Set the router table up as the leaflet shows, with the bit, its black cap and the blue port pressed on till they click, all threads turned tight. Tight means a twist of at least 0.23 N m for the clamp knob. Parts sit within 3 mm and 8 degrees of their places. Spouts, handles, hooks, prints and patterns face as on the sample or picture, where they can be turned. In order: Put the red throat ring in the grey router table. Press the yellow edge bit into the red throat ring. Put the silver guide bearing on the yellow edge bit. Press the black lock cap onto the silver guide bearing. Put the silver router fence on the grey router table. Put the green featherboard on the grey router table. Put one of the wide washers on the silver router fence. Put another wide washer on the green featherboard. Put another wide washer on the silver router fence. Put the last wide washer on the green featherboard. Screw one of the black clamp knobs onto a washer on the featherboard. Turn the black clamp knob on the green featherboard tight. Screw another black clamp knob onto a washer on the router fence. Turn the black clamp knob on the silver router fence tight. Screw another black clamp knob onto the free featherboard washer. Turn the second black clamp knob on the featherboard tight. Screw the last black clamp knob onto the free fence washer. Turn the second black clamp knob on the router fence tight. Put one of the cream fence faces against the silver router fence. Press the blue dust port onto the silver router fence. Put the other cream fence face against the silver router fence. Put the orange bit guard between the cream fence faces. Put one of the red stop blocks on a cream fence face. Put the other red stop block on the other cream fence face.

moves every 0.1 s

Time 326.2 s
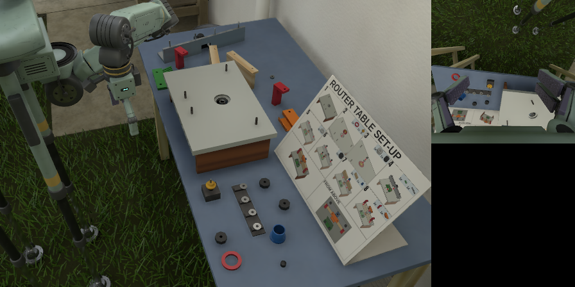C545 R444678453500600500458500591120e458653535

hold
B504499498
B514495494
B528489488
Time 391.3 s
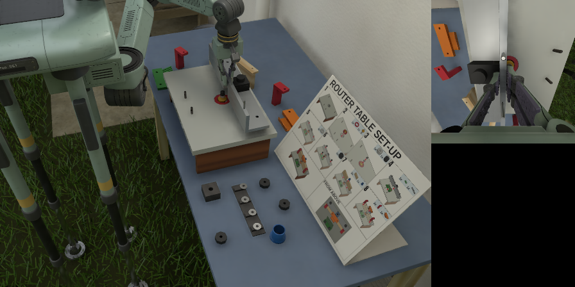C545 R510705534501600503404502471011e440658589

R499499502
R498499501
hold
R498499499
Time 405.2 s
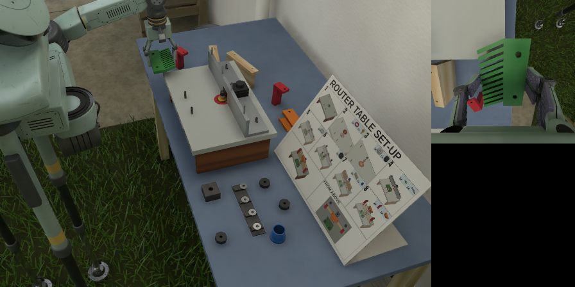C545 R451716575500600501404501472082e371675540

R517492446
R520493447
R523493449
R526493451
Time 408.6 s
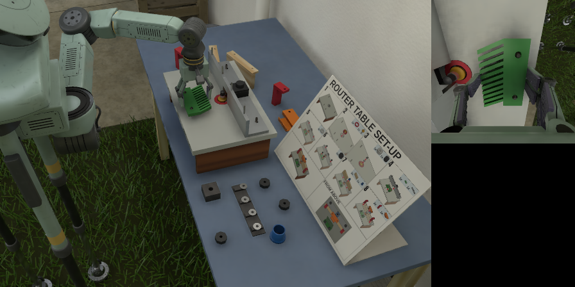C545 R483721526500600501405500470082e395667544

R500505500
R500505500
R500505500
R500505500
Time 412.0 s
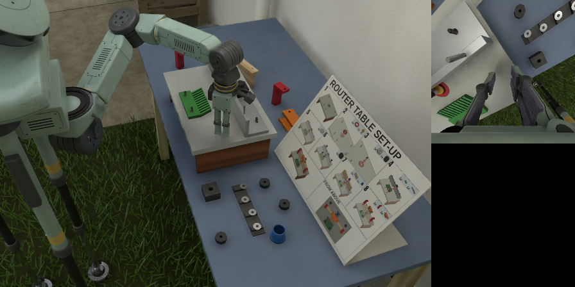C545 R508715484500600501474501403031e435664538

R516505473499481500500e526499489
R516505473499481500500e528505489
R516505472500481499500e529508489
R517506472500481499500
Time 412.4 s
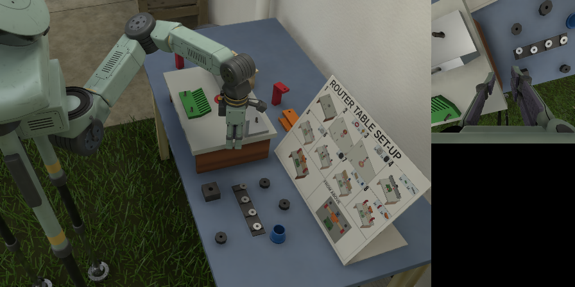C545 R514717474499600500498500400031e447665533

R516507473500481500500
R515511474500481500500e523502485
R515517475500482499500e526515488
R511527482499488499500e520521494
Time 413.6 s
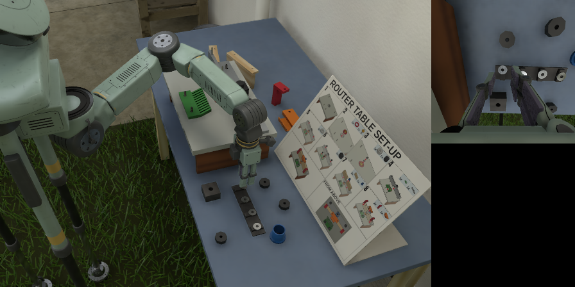C545 R522742459500600500533500406031e463677527

hold
hold
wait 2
R500504501
R500510502
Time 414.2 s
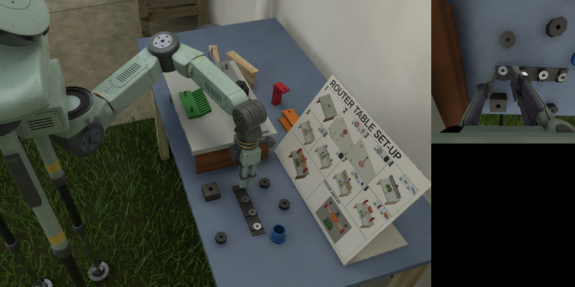C545 R522743460500600500533500406031e463677527

R500514501
R500516500
R499514500
R500511500
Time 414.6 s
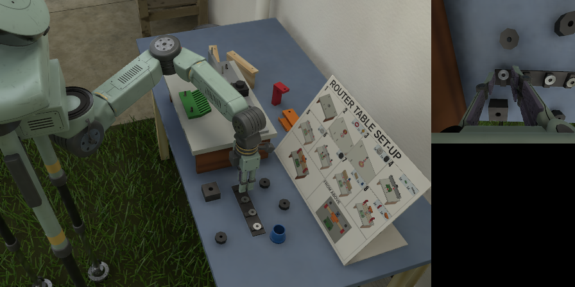C545 R522749460499600500533500406031e463680527

R500506500
R500503500
hold
R500501500
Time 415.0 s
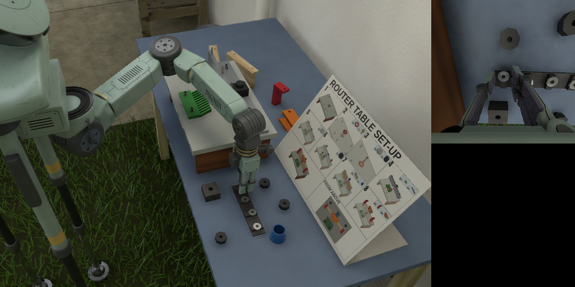C545 R522751460500600500533500406031e463681527

R500501500500500500487
R500500500
hold
hold
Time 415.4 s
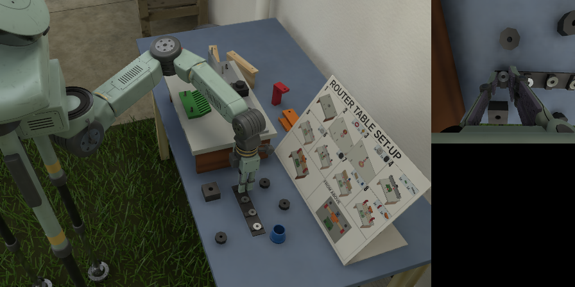C545 R522751460500600500533500406021e463681527

R500500500500500500494
hold
hold
hold
R500494500
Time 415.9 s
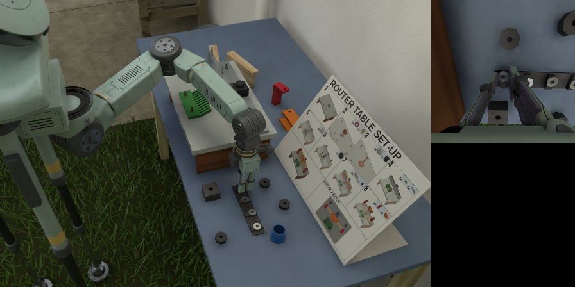C545 R522751460500600500533500406020e463681527

R500487501
R498477503
R497468506
R495459510
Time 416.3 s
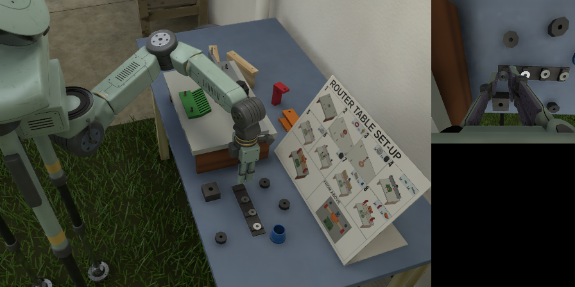C545 R521739462500600500533500406020e461676528

R493454515
R491453520500499500500
R489455526
R486460533e472489513
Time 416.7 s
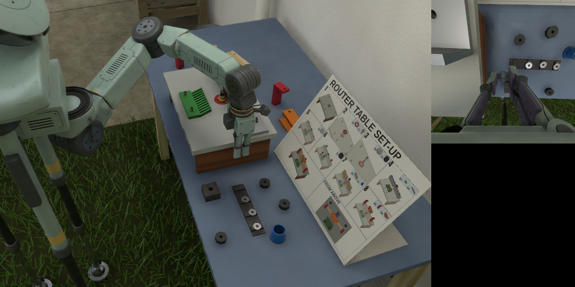C545 R517720471501600500534500406020e452668531

R484465539
R484471544
R485474546
R486475547
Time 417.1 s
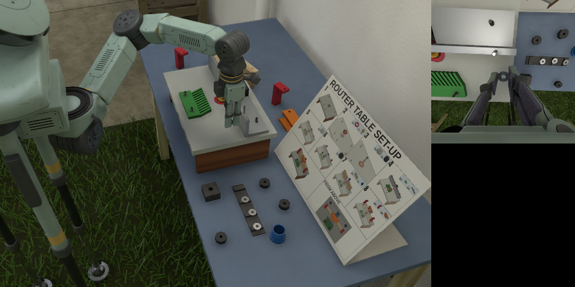C545 R510707490500600500534499406020e438665537

R487476546
R489476547
R490477549
R492480550
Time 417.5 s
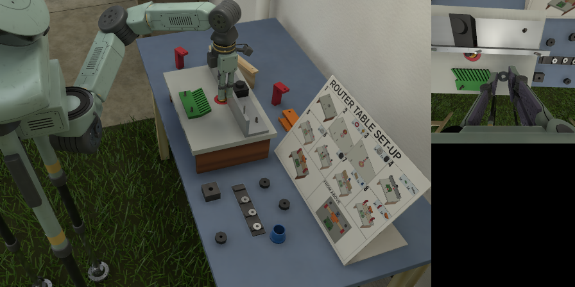C545 R506697510500600499534499406020e426664541

R493485552
R495491553
R497496555
R499499555e490496500
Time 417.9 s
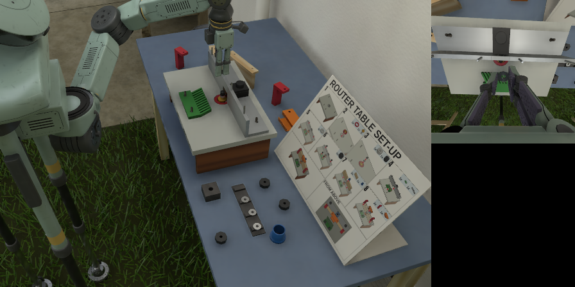C545 R504693533500600499534499406020e420665542

R500500553e493493498
R502500554
R504502555
R507507553
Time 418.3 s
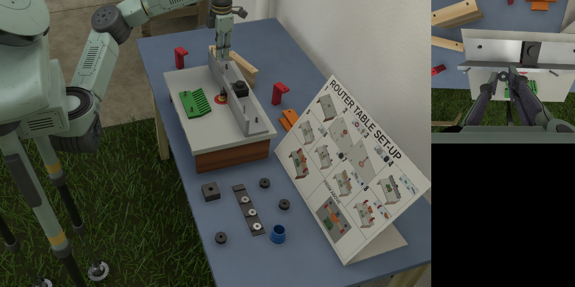C545 R505694556500600499534499406020e421664542

R508513550
R508520542
R506525533
R505528519
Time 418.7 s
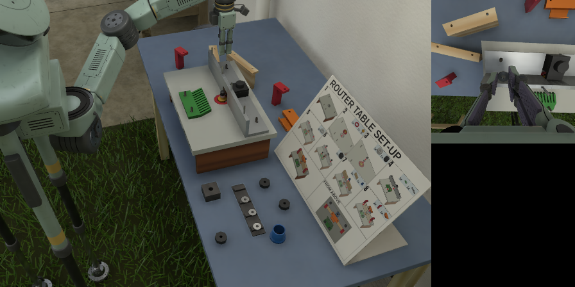C545 R507702573500600499534499406020e426668542

R503528507
R502525501
R501518500
R500512500
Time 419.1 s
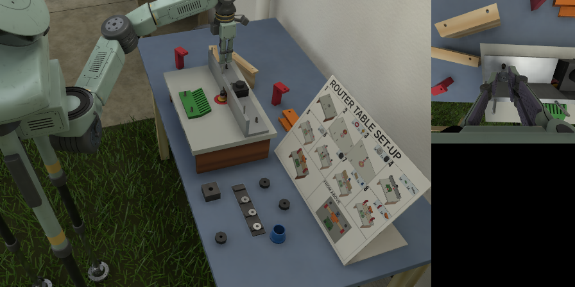C545 R508711573500600500534500406020e425673544

R500506500
R500503499
hold
hold
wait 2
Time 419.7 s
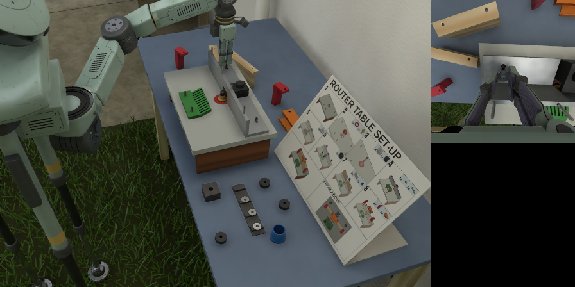C545 R507713573500600500534500406020e425674545

R504501501500501500500
R507502503
R507504502
R504505502
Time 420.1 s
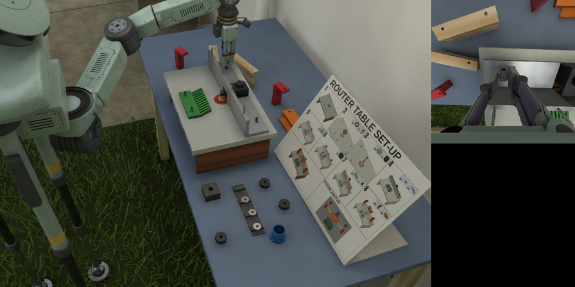C545 R510714574500600500533500406020e427674544

R502503501500500499500
R501501500
hold
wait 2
R500502500
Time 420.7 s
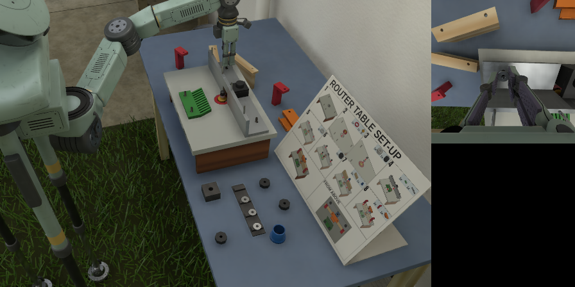C545 R510715574501600500533500406020e427675544

R500503500
R499505500
R499505500
R500505500
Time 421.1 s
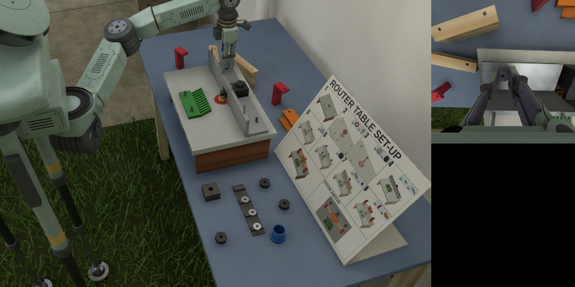C545 R510717574501600500533500406020e427676545

R500504500
R500505500
R500505500
R500505500500500501500
